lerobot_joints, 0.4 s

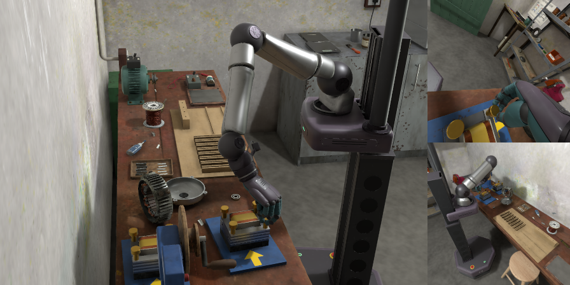R joints -19 64 44 89 -4 47 -104, 286 413 112, 1 1 -100, -88 47 0, 4, tips 4 41 124, 24 63 126, 6 57 126, -10 41 66, -21 39 59. Torso joints 736. Base. Camera 387 1650 994, 4 -89 -46, -100 -5 2
{"j1.pos": -18.7, "j2.pos": 63.9, "j3.pos": 43.8, "j4.pos": 89.1, "j5.pos": -4.1, "j6.pos": 46.6, "j7.pos": -103.7, "grip.pos": 4, "thumb_x.pos": 4.2, "thumb_y.pos": 40.6, "thumb_z.pos": 123.8, "index_x.pos": 24.1, "index_y.pos": 62.5, "index_z.pos": 125.7, "middle_x.pos": 6.0, "middle_y.pos": 56.7, "middle_z.pos": 126.2, "ring_x.pos": -9.6, "ring_y.pos": 40.6, "ring_z.pos": 65.8, "little_x.pos": -21.0, "little_y.pos": 39.3, "little_z.pos": 59.4, "t1.pos": 736.0, "forward.pos": 0.0, "left.pos": 0.0, "turn_left.pos": 0.0}

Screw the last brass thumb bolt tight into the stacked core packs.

{"j1.pos": -18.9, "j2.pos": 64.0, "j3.pos": 43.8, "j4.pos": 88.9, "j5.pos": -4.2, "j6.pos": 46.7, "j7.pos": -103.5, "grip.pos": 0, "thumb_x.pos": 15.2, "thumb_y.pos": 44.6, "thumb_z.pos": 122.8, "index_x.pos": 23.0, "index_y.pos": 56.0, "index_z.pos": 124.4, "middle_x.pos": 5.9, "middle_y.pos": 54.3, "middle_z.pos": 124.7, "ring_x.pos": -9.6, "ring_y.pos": 40.6, "ring_z.pos": 62.8, "little_x.pos": -21.0, "little_y.pos": 39.3, "little_z.pos": 56.4, "t1.pos": 735.9, "forward.pos": 0.0, "left.pos": 0.0, "turn_left.pos": 0.0}
